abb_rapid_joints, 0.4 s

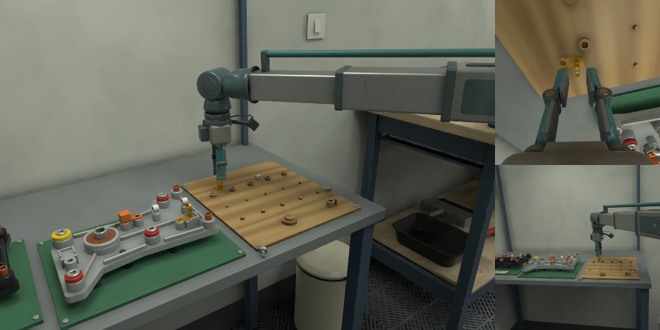R joints 59 87 175 175 0 -87 -44, 470 -691 56, 0 0 -100, 26 97 0, 23. Torso joints 657. Base. Camera 916 139 464, -50 -78 -38, -84 55 -1
MoveAbsJ [58.7,87.5,174.6,174.6,0.2,-87.4,-43.7], vmax, fine, tool0;
g_MoveTo 23.0;
Set_torso [657.1];
Set_base [0.0,0.0,0.0];

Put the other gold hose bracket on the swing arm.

MoveAbsJ [58.7,86.1,175.3,175.3,0.2,-86.0,-44.1], vmax, fine, tool0;
Set_base [-0.1,0.0,0.0];
